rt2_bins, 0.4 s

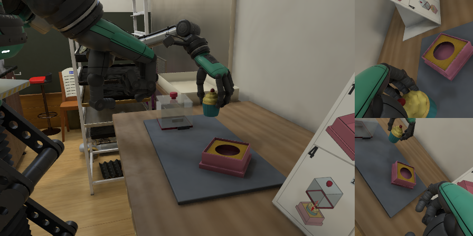R 388 -235 217, 2 2 -100, 80 59 3, 20, tips 17 22 107, 17 72 107, 7 43 74, -10 40 66, -21 39 59. L 585 98 125, 0 1 -100, -67 74 0, 46, tips 15 -16 124, 21 -76 125, 4 -78 125, -12 -72 122, -28 -74 109. Base. Camera 444 -629 341, 6 94 -34, 100 -6 -1

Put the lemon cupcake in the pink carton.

0 128 128 128 128 128 128 201 128 128 128 128 128 128 128 128 128 128 128 128 128 128 128 133 57 133 128 129 161 174 128 128 128 128 128 128 128 128 128 128 128 128 128 128 128 128 128 128
